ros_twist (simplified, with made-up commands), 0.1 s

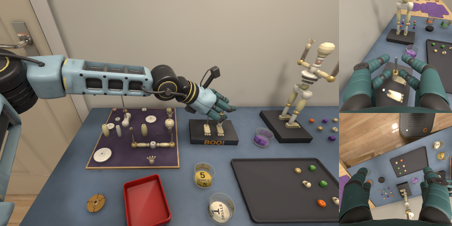R 381 -281 298, 0 0 -100, 0 100 0, 112, tips 19 -66 131, 19 66 131, -19 66 131, -19 -66 131. L 575 8 107, 49 -70 -52, -82 -58 0, 23, tips 19 20 131, 19 -20 131, -19 -16 129, -19 16 129. Base. Head 20 37. Camera 135 29 402, 75 27 -61, 34 -94 0

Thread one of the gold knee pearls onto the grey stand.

right_twist: {linear: {x: 0.000, y: 0.000, z: 0.000}, angular: {x: 0.00, y: 0.00, z: 0.00}}
right_gripper: {position: 0.112}
right_thumb: {thumb_x: 0.000, thumb_y: 0.000, thumb_z: 0.000}
right_index: {index_x: 0.000, index_y: 0.000, index_z: 0.000}
right_middle: {middle_x: 0.000, middle_y: 0.000, middle_z: 0.000}
right_ring: {ring_x: 0.000, ring_y: 0.000, ring_z: 0.000}
left_twist: {linear: {x: -0.001, y: 0.002, z: 0.027}, angular: {x: 0.00, y: 0.00, z: 0.00}}
left_gripper: {position: 0.024}
left_thumb: {thumb_x: 0.000, thumb_y: 0.000, thumb_z: 0.000}
left_index: {index_x: 0.000, index_y: 0.000, index_z: 0.000}
left_middle: {middle_x: 0.000, middle_y: -0.006, middle_z: 0.009}
left_ring: {ring_x: 0.000, ring_y: 0.013, ring_z: 0.009}
cmd_vel: {linear: {x: 0.000, y: 0.000}, angular: {z: 0.00}}
head: {pan: 0.00, tilt: 0.00}
